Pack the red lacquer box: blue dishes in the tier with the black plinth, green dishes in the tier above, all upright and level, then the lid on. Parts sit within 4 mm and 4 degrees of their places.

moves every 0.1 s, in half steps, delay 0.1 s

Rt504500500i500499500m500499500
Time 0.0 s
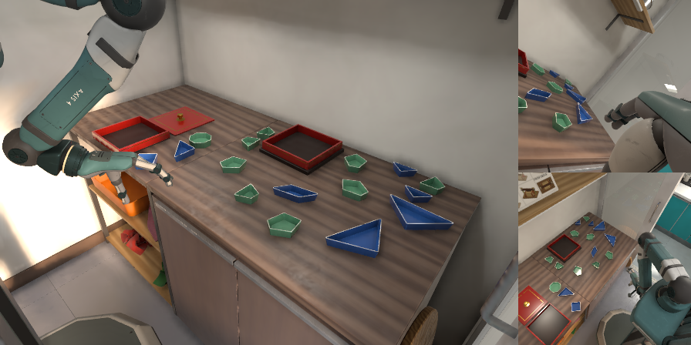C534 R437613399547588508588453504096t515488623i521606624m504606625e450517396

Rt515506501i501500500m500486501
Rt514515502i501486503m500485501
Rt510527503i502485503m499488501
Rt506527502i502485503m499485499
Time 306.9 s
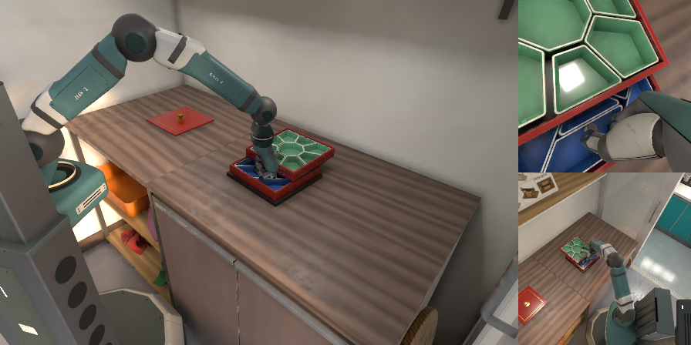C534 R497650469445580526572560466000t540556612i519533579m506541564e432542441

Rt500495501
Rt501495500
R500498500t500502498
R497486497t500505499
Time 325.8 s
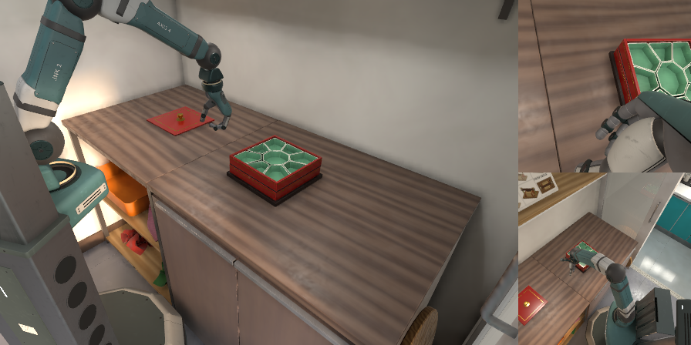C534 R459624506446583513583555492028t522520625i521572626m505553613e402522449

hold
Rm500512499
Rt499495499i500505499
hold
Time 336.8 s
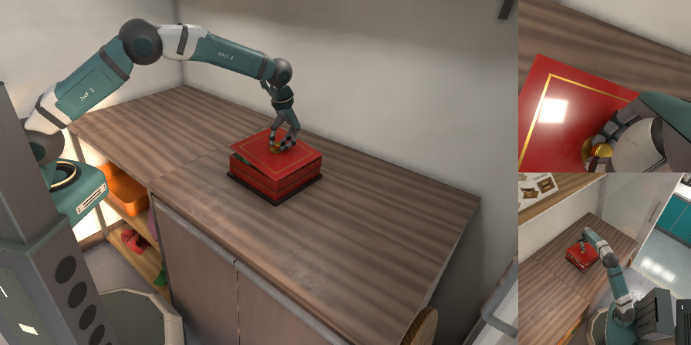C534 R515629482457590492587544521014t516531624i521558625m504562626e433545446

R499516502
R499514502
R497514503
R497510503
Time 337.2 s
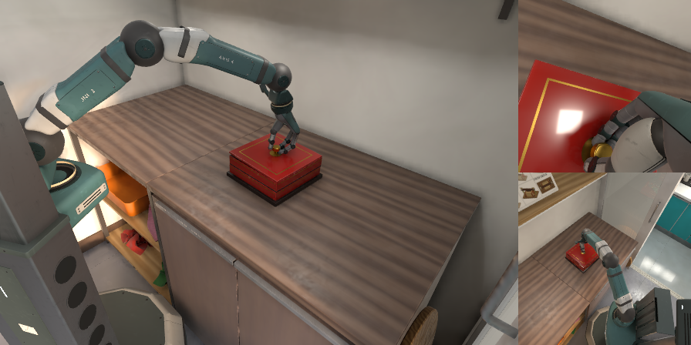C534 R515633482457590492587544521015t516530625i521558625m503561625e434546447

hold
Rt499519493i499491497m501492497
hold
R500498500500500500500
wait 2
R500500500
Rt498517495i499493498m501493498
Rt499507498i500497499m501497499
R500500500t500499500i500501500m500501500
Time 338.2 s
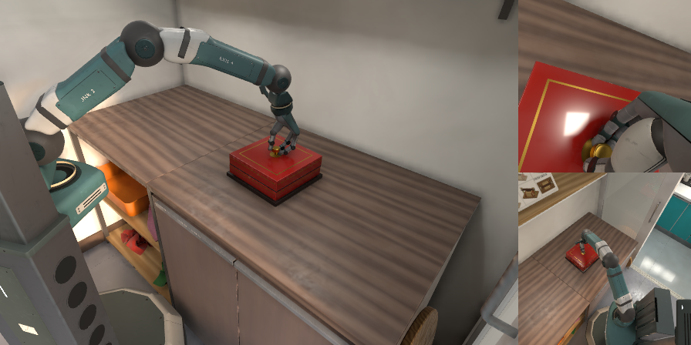C534 R515634482457590492588543522016t517529624i521558625m503560624e434547447

Rt500497500i500503500m500503500
Rt500496500i500505500m500505500
Rt499490500i500516501m500513501
Rt499492500i499518501m500513501
Rt499496500i499517500m501513501
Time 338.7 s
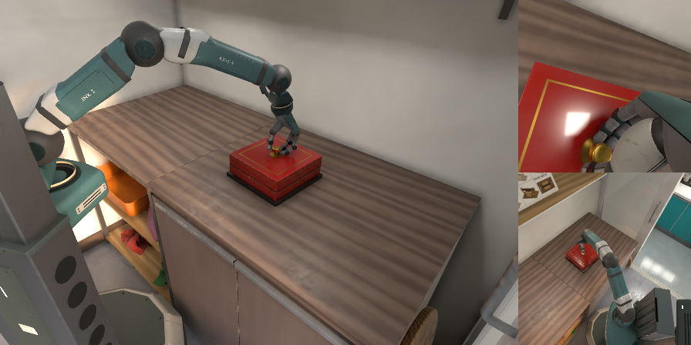C534 R515633482457590493588543521031t516521625i521566625m503568624e434547447

Ri499513500m501509501
Ri500510500m501507501
Ri500509501
hold
Ri501507501
Rm500504501
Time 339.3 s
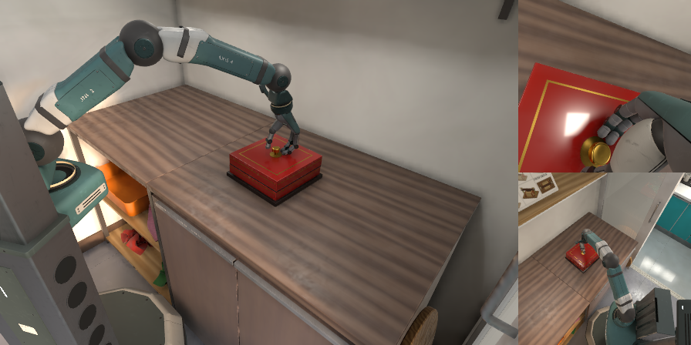C534 R515633482458590493588543521041t515519625i521575624m505576625e434546447

Rt500501500m500503502
Ri501506502
R499490502m500502502
R496466502
R484428497i500501500m499499500
R466398488i500495499m499497499
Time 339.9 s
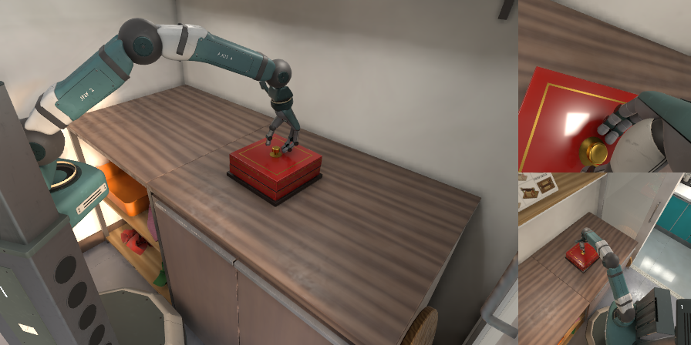C534 R515628482457590493588543521044t516520625i522580626m505578627e433545446

R439406476i500494499m500497499
R421436466m500498499
R426462467i500498500
R445476475m500499500
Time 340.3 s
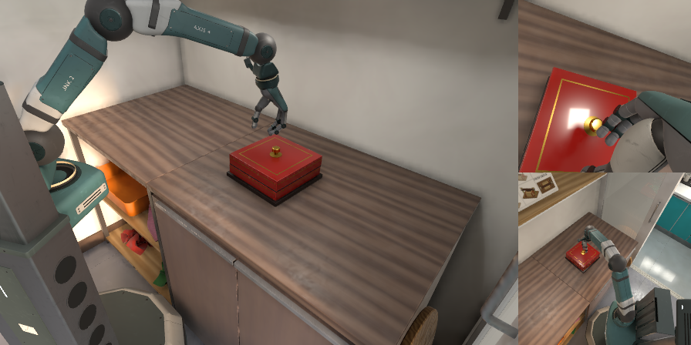C534 R502611477458590493588543521039t516520625i522575625m504574625e421531442

R472490487
hold
R498500499
hold
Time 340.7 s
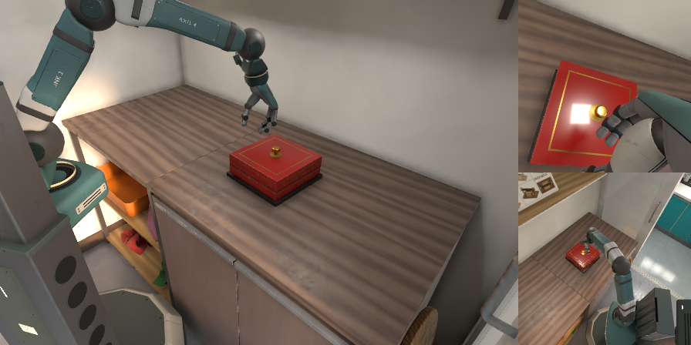C534 R496609474457590493588543521039t516520625i521574625m504574625e414526439

hold
hold
hold
hold
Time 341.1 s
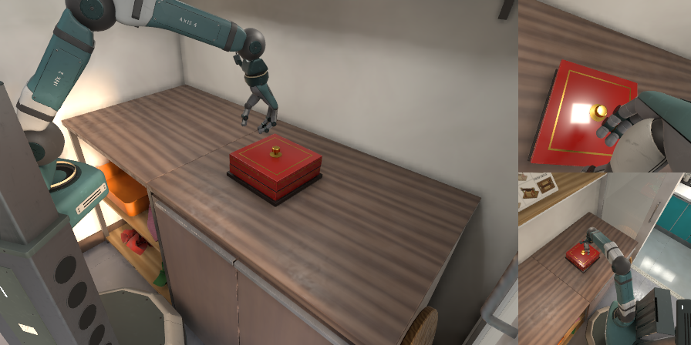C534 R496609474457590492588543521039t516520625i521574625m504574625e414526439

hold
hold
hold
hold
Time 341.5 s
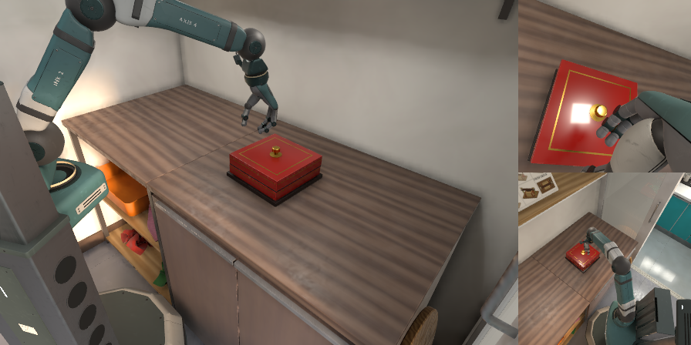C534 R496609474457590492588543521039t516520625i521574625m504574625e414526439

done
